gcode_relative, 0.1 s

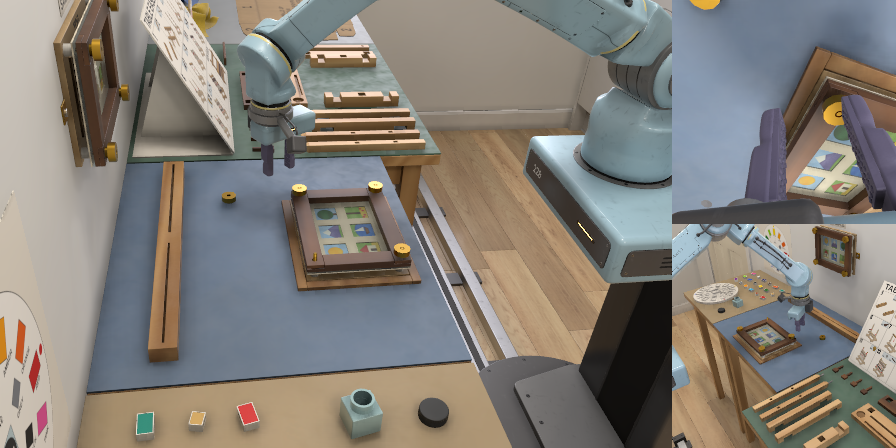R 640 -82 87, 0 0 -100, -84 -54 0, 33. Base. Camera 718 887 640, -16 -81 -56, -99 16 6

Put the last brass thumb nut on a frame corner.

G91 G1 X19.4 Y-5.8 Z-1.6 A0.0 B0.1 C7.0 S33.5
